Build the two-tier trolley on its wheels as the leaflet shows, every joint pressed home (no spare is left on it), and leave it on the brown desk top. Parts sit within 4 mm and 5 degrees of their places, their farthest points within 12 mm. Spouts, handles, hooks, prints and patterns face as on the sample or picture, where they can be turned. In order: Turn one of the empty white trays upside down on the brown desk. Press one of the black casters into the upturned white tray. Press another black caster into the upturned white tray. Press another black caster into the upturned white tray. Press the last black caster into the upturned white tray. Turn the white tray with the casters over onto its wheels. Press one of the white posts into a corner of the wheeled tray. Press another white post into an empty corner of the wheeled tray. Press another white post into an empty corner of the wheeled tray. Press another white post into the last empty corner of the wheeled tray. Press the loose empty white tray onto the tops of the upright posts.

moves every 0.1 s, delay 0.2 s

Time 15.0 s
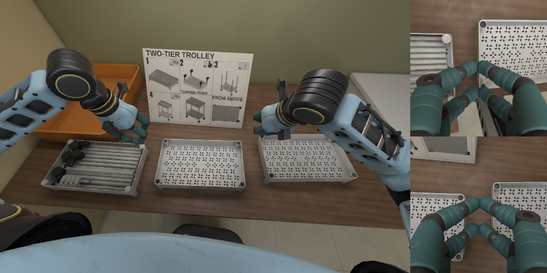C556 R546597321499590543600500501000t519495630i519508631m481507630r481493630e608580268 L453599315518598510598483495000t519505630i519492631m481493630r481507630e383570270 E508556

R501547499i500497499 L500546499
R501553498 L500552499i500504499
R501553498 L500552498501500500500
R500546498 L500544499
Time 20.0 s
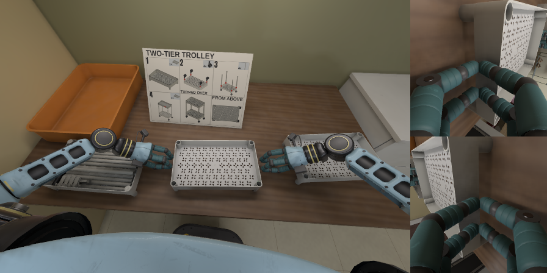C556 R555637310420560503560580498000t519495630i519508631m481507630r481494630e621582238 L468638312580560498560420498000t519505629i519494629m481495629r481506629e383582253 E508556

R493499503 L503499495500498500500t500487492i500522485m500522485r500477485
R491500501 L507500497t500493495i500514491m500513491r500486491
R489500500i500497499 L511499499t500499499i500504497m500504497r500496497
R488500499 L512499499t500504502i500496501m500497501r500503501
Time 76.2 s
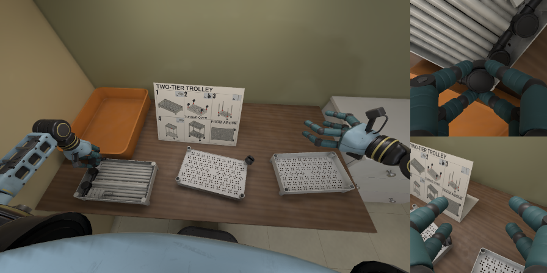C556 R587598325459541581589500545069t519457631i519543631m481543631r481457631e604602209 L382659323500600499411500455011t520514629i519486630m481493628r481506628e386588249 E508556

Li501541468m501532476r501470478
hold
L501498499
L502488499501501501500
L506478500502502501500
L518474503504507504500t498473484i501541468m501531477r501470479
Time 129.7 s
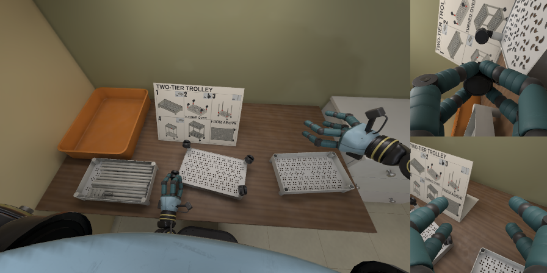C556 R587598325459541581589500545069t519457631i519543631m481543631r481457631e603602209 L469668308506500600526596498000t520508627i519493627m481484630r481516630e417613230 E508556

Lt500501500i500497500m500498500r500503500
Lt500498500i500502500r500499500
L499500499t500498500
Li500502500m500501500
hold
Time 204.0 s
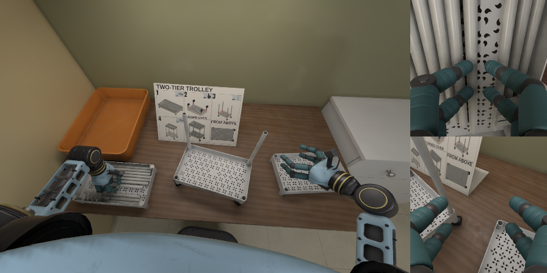C556 R578628313460550577589500546070t519457631i519543631m481543631r481457631e573613200 L402675302499599487492487401012t519514631i519486631m481486631r481514631e400604235 E508556

L500493497
L500485498m500499500
L500477499e497498497
L500474500i500501500m500500499
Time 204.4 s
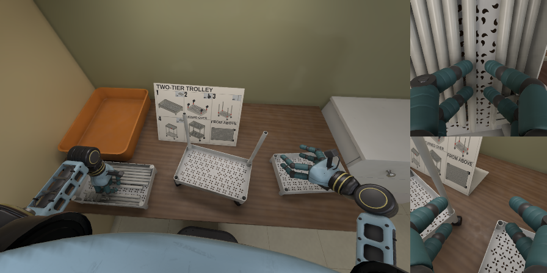C556 R578628313460550577589500546070t519457631i519543631m481543631r481457631e573613200 L402674301499599486492486401013t519514631i519485631m481485632r481514631e400604234 E508556

L501477499m500501500
L501485499m500501500
hold
L500497500
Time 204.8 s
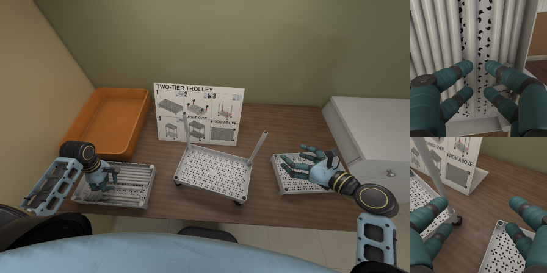C556 R578627313460550577589500546070t519457631i519543631m481543631r481457631e573613200 L402667301499599487492487401012t519514631i519486631m481485631r481514631e399602233 E508556

hold
hold
hold
L501508498504500499500t500501500i500498500m500498500r500502501
L501516498508500499500r500502500
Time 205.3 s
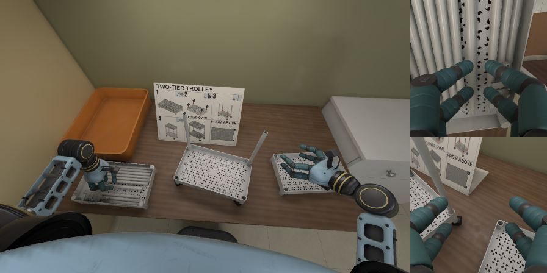C556 R578627313460550577589500546070t519457631i519543631m481543631r481457631e574613200 L402665301499599486492486401012t519514631i519486631m481486631r481514631e399602233 E508556

L502522498511500499500t500501500
L502522498511500499500
L501520498
L501518498
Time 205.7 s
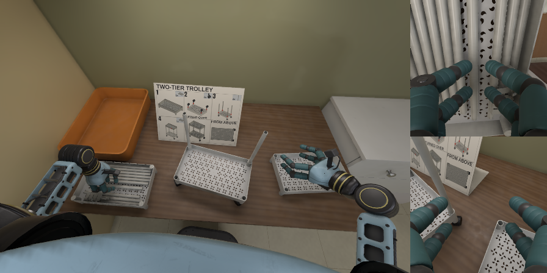C556 R578627313460550577589500546070t519457631i519543631m481543631r481457631e574613200 L402668301500600491492491401014t519515631i519485631m481485631r481515631e400603230 E508556

L501515499502500500500
L501511500
L500508500
L500506500
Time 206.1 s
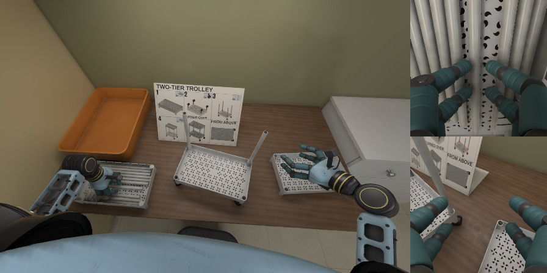C556 R578627313460550577589500546070t519457631i519543631m481543631r481457631e573613200 L403675301500600499492499400015t519515631i519484631m481484631r481516631e402603227 E508556

hold
Li500499500
Lt500501500
Li500498500
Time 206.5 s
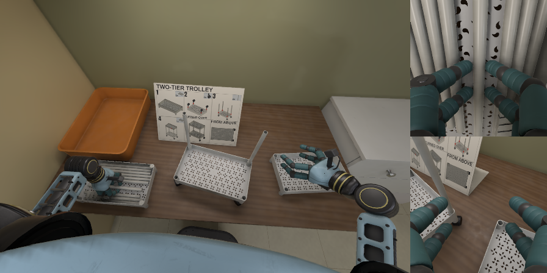C556 R578627313460550577589500546070t519457631i519543631m481543631r481457631e573613200 L403678301500600500492500400014t519515631i519485631m481485631r481515631e403604227 E508556

Lm500498501r500501501
Lm500497501
Lt500496500i500503501m500503501r500497501
Lm500504500r500495500
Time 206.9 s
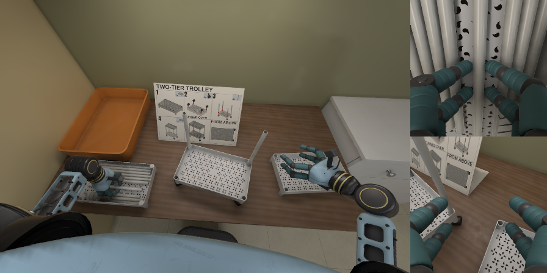C556 R578627313460550577589500546070t519457631i519543631m481543631r481457631e573613200 L403678301500600500492500400013t519515631i519485631m481486631r481515631e403604227 E508556

Lt500498500i500504500m500499500r500495500
Lt500498499i500504498m500504498r500496498
Lt500493497i500511495m500512495r500490495
Lt500488495i500518492m500519492r500483492
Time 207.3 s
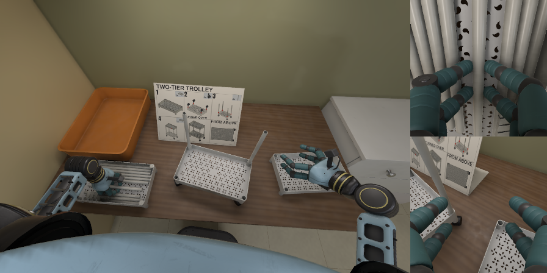C556 R578627313460550577589500546070t519457631i519543631m481543631r481457631e573613200 L403678301500600500492500400011t519513631i519486632m481486631r481513632e403604227 E508556

Lt500487494i500520490m500520490r500481491
Lt500488495i500519491m500519491
hold
L500496499
L500492499500500501500
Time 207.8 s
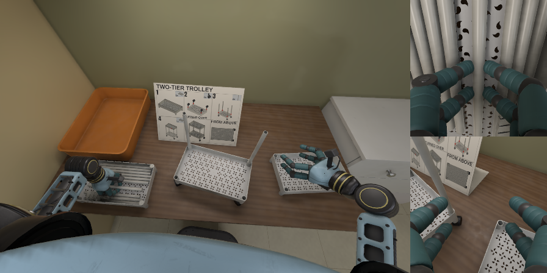C556 R578627313460550577589500546070t519457631i519543631m481543631r481457631e573613200 L403678301500600500492500400008t519512630i519488631m481488631r481512631e403604227 E508556

L499489499500500505500
L497489500501500508500
L492490501501500511500
L486490501501500512500
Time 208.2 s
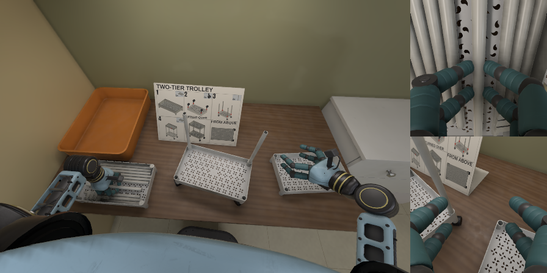C556 R578627313460550577589500546070t519457631i519543631m481543631r481457631e574613200 L402676301498600500492500400008t519512630i519488631m481488631r481512631e402603227 E508556

L478492502501500509500
L472495502
L473499502500500502500
L477502501t500491496i500515493m500515493r500485493
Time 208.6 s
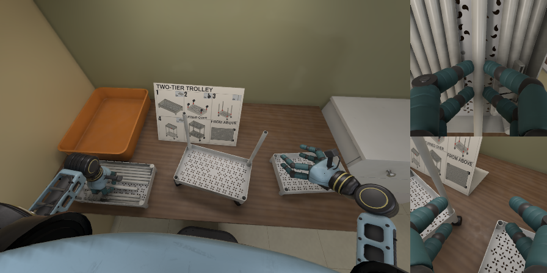C556 R578627313460550577589500546070t519457631i519543631m481543631r481457631e573613200 L397673302486599501492500400008t519512630i519488631m481488631r481512631e401602226 E508556

L486503501t500496499i500506498m500506498r500494498
Lt500501500i500499500m500499500r500501500
Lt500503500i500497500m500497500r500503500
Lt500503500i500497500m500497500r500503500
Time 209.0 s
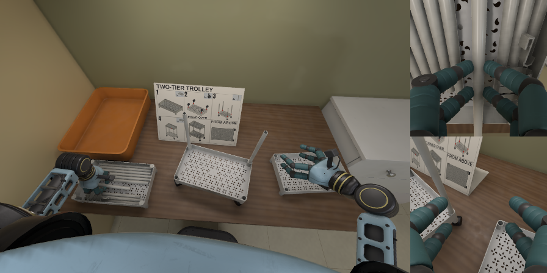C556 R578627313460550577589500546070t519457631i519543631m481543631r481457631e574613200 L390673302485599501492500400009t519513631i519487631m481487631r481513631e399601227 E508556

hold
Lr500502500
Lt500501500i500499500m500499500
L501500499t500501500i500499500m500499500
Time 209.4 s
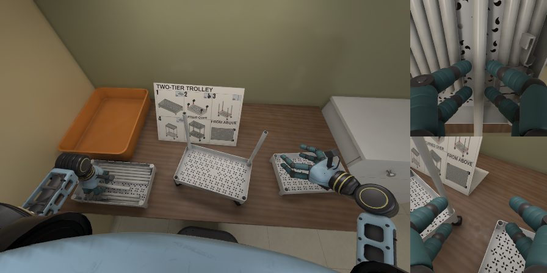C556 R578627313460550577589500546070t519457631i519543631m481543631r481457631e574613200 L390674302485599501492500400015t519516631i519484631m481484631r481516631e399601228 E508556

Lt500501500i500499500m500499500r500501500
L501501499t500501500
hold
Lt500496500i500505500m500504500r500496500
L500500500m500505500
Lt500496500i500505500r500495500
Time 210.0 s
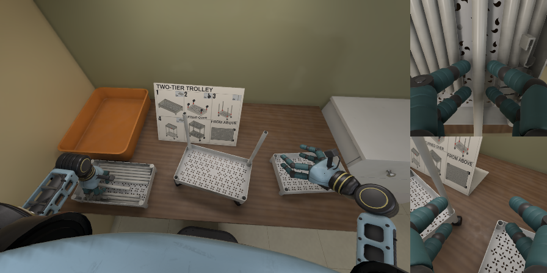C556 R578627313460550577589500546070t519457631i519543631m481543631r481457631e574613200 L390674302485599501492500400018t519517631i519483631m481483631r481517631e399601227 E508556

Lt500501500i500501500m500505500r500495500
Lt500497499i500506498m500506498r500494498
Lt500491496i500514494m500512494r500488494
Lt500487494i500520490m500519490r500481490
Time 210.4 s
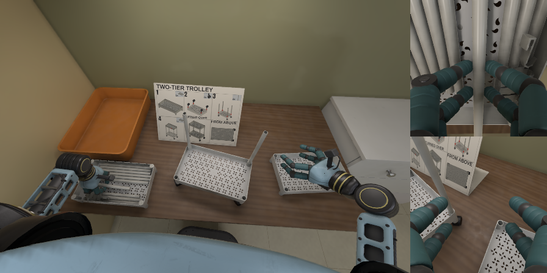C556 R578627313460550577589500546070t519457631i519543631m481543631r481457631e573613200 L390674302485599501492500400012t519514631i519486632m481486631r481514631e399601228 E508556

Lt500488495i500519491m500518491
Lr500482492
L501495499
L500489499
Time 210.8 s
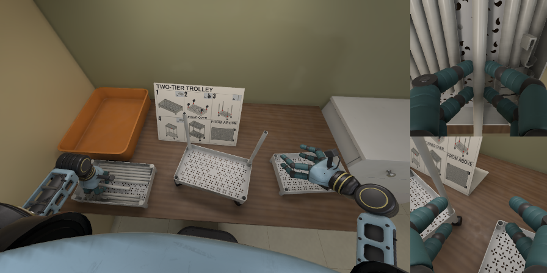C556 R578627313460550577589500546070t519457631i519543631m481543631r481457631e574613200 L390674302485599501492500400008t519513630i519488631m481488630r481512630e399601228 E508556

L500481499
L500474499
L500472499
L500472500
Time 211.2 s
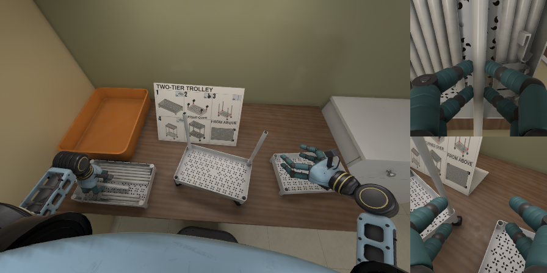C556 R578627313460550577589500546070t519457631i519543631m481543631r481457631e574613200 L390670302485599501492500400008t519513630i519488631m481488630r481513630e399600227 E508556

L500480500
hold
hold
hold
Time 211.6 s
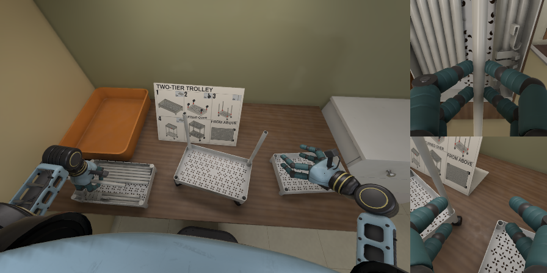C556 R578627313460550577589500546070t519457631i519543631m481543631r481457631e574613200 L389662302485599501492500400008t519513630i519488631m481488630r481513630e397598226 E508556

hold
hold
hold
L501500500
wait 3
L503488499
L507476499500501498500
L521468498500504493500
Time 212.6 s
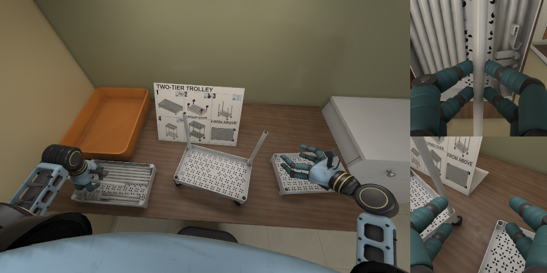C556 R578627313460550577589500546070t519457631i519543631m481543631r481457631e574613200 L390662302485599501492500400008t519513630i519488631m481488630r481513630e397598226 E508556

L536467497500507488500
L549471495499509483500
L556474494498510481500
L559476495498511480500
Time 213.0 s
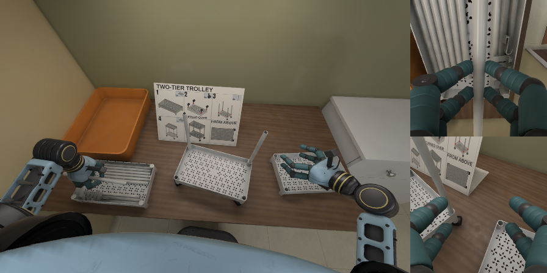C556 R578627313460550577589499546070t519457631i519543631m481543631r481457631e574613200 L398652302493600502487501401008t519513630i519488631m481488630r481513630e396597225 E508556

L560477495499512479500e501503505
L560477495499512479500e497499507
L560477495499511479500e496499509
L561477495498511479500e492496512
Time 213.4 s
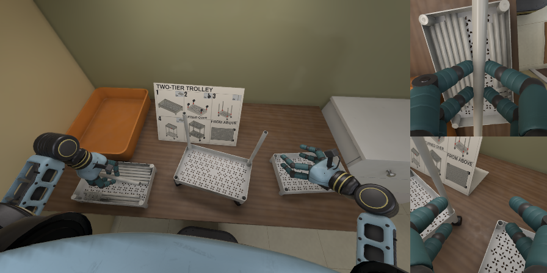C556 R578627313460550577589500546070t519457631i519543631m481543631r481457631e573613200 L417644300515599500475504403008t519513630i519488631m481488630r481513630e398599225 E508556

L561478495498511478500e495499514
L562479495498511478500
L563480494497510478500
L565481494496509478500
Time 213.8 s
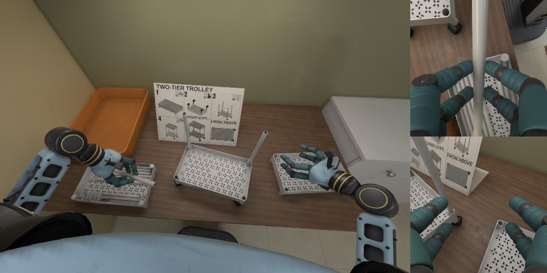C556 R578628313460550577589500546070t519457631i519543631m481543631r481457631e573613200 L438636299537593495464509407008t519513630i519488631m481488630r481513630e396598229 E508556

L565482494495509479500
L566484493494508480500
L566486493493508480500
L567488493492507481500e529523522
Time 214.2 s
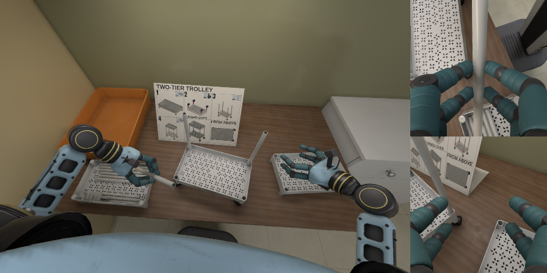C556 R578628313461550577589500546070t519457631i519543631m481543631r481457631e573613200 L459630297557581486457514411008t519513630i519488631m481488630r481513630e399602235 E508556

L567490492491507482500e534524522
L568492492489506483500e538523520
L568493491488505483500e541521519
L568495491487505484500e543518516
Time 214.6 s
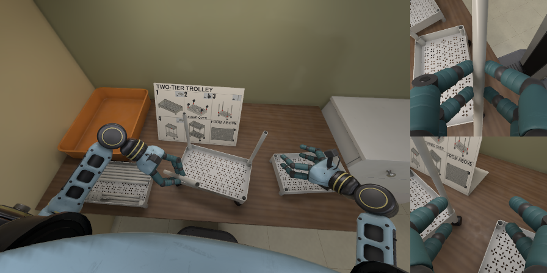C556 R578628313461550577589500546070t519457631i519543631m481543631r481457631e573613200 L482626294570566473453515413008t519513630i519488631m481488630r481513630e407609243 E508556

L568497490486504485500e545516514
L569498490486504486500
L569499490485504486500
L569500490485504486500
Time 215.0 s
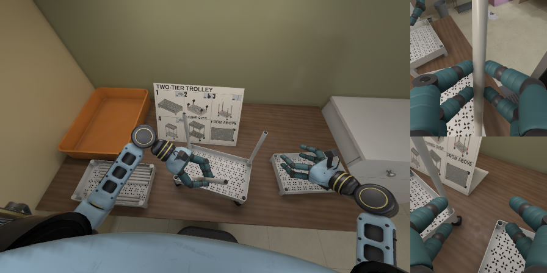C556 R578628313461550577589500546070t519457631i519543631m481543631r481457631e573613200 L501624292578550462450512414008t519513630i519488631m481488630r481513630e421616249 E508556

L568500489485503486500
L564502489486503487500
L558506490488502489500
L543513491491502492500
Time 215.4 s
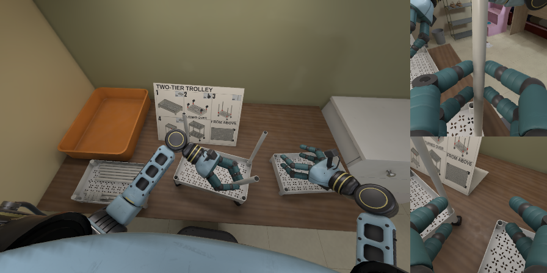C556 R578628313461550577589500546070t519457631i519543631m481543631r481457631e573613200 L524624288582529451447505415008t519513630i519488631m481488630r481513630e436619253 E508556

L528518493
L513516495
L505509497
hold
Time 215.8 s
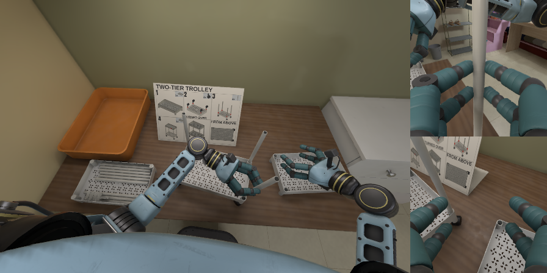C556 R578628313460550577589500546070t519457631i519543631m481543631r481457631e573613200 L541628285583514445445500417008t519513630i519488631m481488630r481513630e448619255 E508556

hold
hold
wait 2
L498500499
L497499499
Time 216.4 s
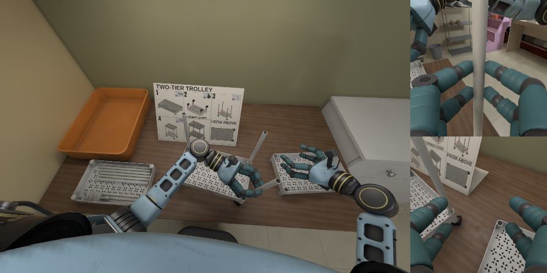C556 R578628313460550577589500546070t519457631i519543631m481543631r481457631e573613200 L542629285583514446445500416008t519513630i519488631m481488630r481513630e449619255 E508556

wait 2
L499500499
Lt500490496r500482491
hold
Lt500489496i500520490m500519490r500481490
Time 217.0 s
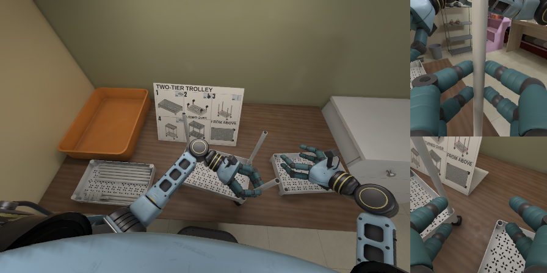C556 R578628313460550577589500546070t519457631i519543631m481543631r481457631e573613200 L541629285583514446445500416008t519513630i519488631m481488630r481513630e449619255 E508556

L498503499499500500500t500488495i500521489m500521489r500480489
L498506498
L498507498r500479490
L498506498499500500500
L498505499
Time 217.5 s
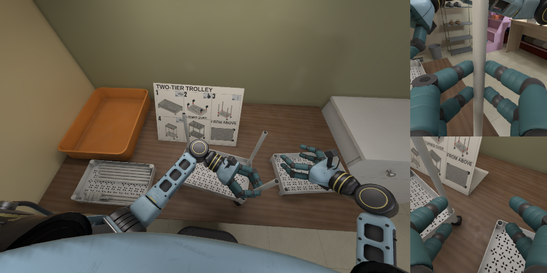C556 R578628313460550577589500546070t519457631i519543631m481543631r481457631e573613200 L541631285583514446445500416008t519513630i519488630m481488630r481513630e449619254 E508556

L498505499
L499504499
L500503499
L500502499
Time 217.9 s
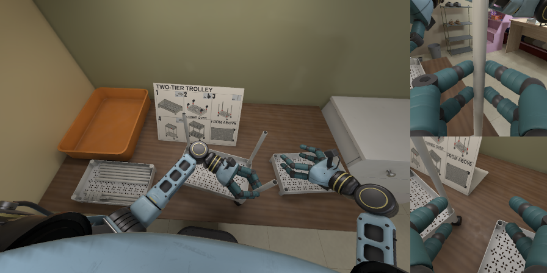C556 R578628313460550577589500546070t519457631i519543631m481543631r481457631e573613200 L541633285583513446445499416008t519513630i519488630m481488630r481513630e449619254 E508556

L500502499
L499502499500500499500
L498502499
L496502501498500497500
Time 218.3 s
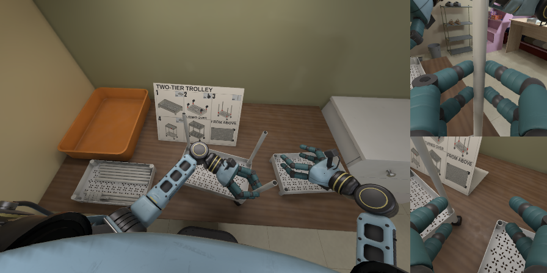C556 R578628313460550577589500546070t519457631i519543631m481543631r481457631e573613200 L541633285583513446445499416008t519513630i519488630m481488630r481513630e449619254 E508556

L494502502497500495500
L492502504495500493500
L491503504495500492500
L492503504496500493500
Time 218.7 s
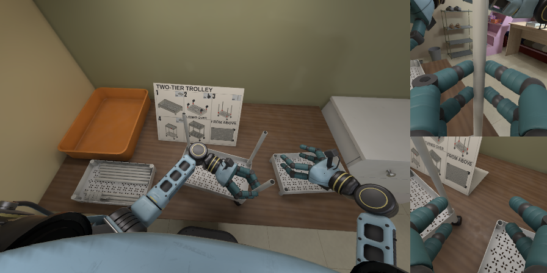C556 R578628313460550577589500546070t519457631i519543631m481543631r481457631e573613200 L540634285583509445445499416008t519513630i519488630m481488630r481513630e449619255 E508556

L493503503497500495500
hold
L498502500499500499500
hold
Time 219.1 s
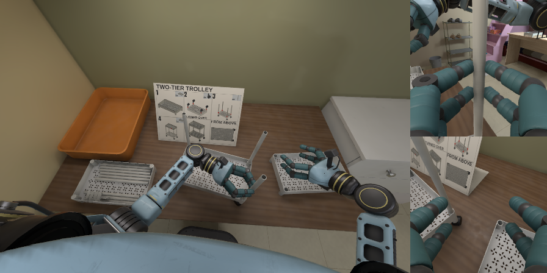C556 R578628313460550577589500546070t519457631i519543631m481543631r481457631e573613200 L538634287584500445445500416008t519513630i519488630m481488630r481513630e450619255 E508556

hold
L499502499t500485494i500525487m500524487r500475487
L499503499t500480490i500531480m500531481r500469481
L499506499t500479490i500532479m500532480r500468480
L499508499
L499512499i500532479r500468479
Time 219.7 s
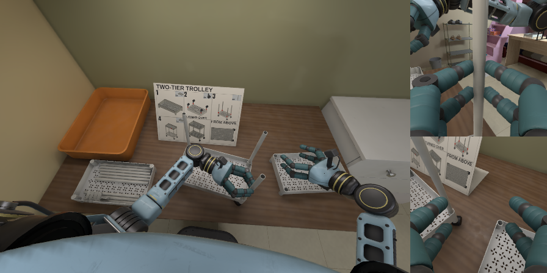C556 R578628313460550577589500546070t519457631i519543631m481543631r481457631e573613200 L538634287584499445445499416008t519513630i519488630m481488630r481512630e450619255 E508556

L500513499
L499513499
L499512499
L499510499
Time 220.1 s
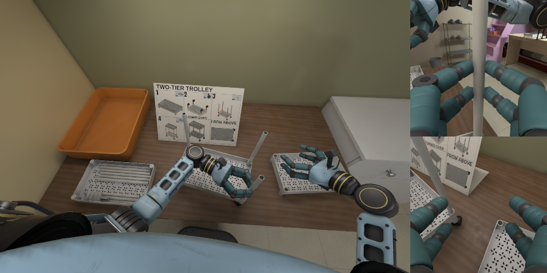C556 R578628313460550577589500546070t519457631i519543631m481543631r481457631e573613200 L538637287584499445445500416007t519512630i519489630m481488630r481512630e450619256 E508556

L500509499
hold
Lt499479489r500468480
hold
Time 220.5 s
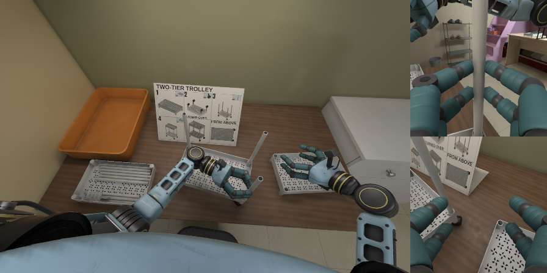C556 R578628313460550577589500546070t519457631i519543631m481543631r481457631e573613200 L538639287584499445445500416007t519512630i519489630m481488630r481512630e451618257 E508556

hold
hold
L499503500
L499500500t500484492i500526486m500525486r500475486
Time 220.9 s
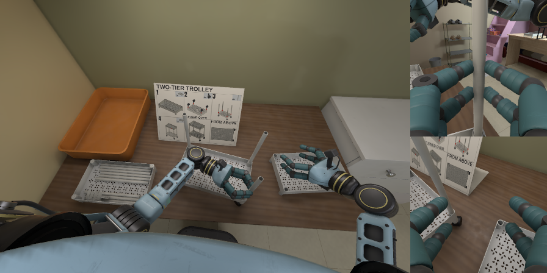C556 R578628313460550577589500546070t519457631i519543631m481543631r481457631e573613200 L538639287584499445445500416007t519512630i519489630m481488630r481512630e451618257 E508556

L499499500t500494497i500509496m500509496r500491496
Lt500501500i500499500m500499500r500501500
Lt500503500i500497500m500497500r500503500
Lt500505500i500495500m500495500r500505500
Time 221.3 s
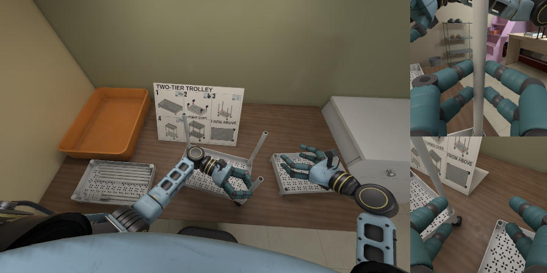C556 R578628313460550577589500546070t519457631i519543631m481543631r481457631e573613200 L538639287584499445445499416009t519513630i519488631m481488630r481513630e451618256 E508556

Lt500508500i500491500m500492500r500508500
hold
Lt500503501i500495501r500504501
Li500498500
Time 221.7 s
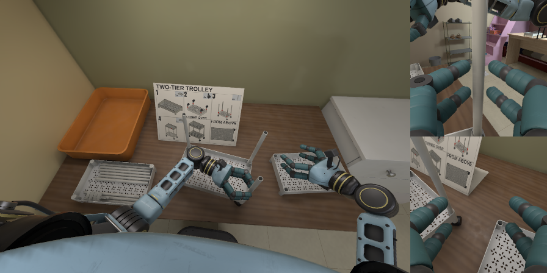C556 R578628313460550577589500546070t519457631i519543631m481543631r481457631e573613200 L538639287584499445445499416023t519520630i519481631m481481631r481519630e450619256 E508556

hold
L498499500
hold
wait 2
L489500506
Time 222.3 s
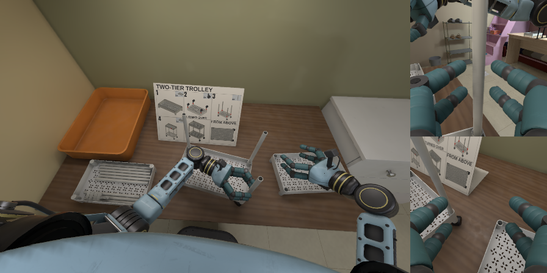C556 R578628313460550577589500546070t519457631i519543631m481543631r481457631e573613200 L538639287584499445445499416028t519522631i519478631m481478631r481522631e450618256 E508556

L478500512
L466500519502499501500
L458499520506499502500
L454497518512497505500
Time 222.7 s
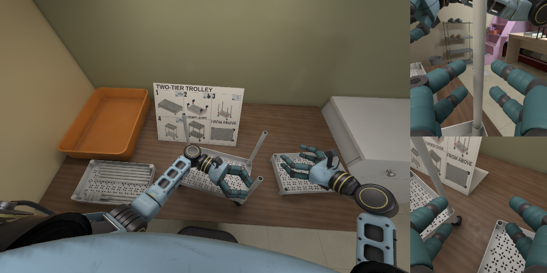C556 R578628313460550577589500546070t519457631i519543631m481543631r481457631e573613200 L534639290584499445445499416028t519522631i519478631m481478631r481522631e449618257 E508556

L452496514516496507500t500496500i500505500m500504500r500496500
L452495511519495508500
L452495510521495508500t500499500i500501500m500500501r500498499
L451495510521495509500t500494498i500508498m500508498r500491497e464496486
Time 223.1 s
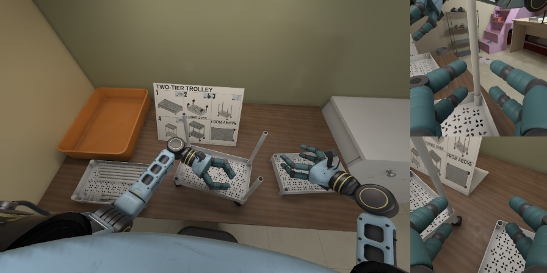C556 R578628312460550577589500546070t519457631i519543631m481543631r481457631e573613199 L519638296585512449448507415024t519520631i519480631m481480631r481520631e440619257 E508556

L451495510521495510500t500499500i500501500m500500501r500499500
L449496509520495511500t500496499i500506498m500506498r500494498
L448497509519494512500t500502501i500498501m500499501r500503501
L446499508518493513500r500502501
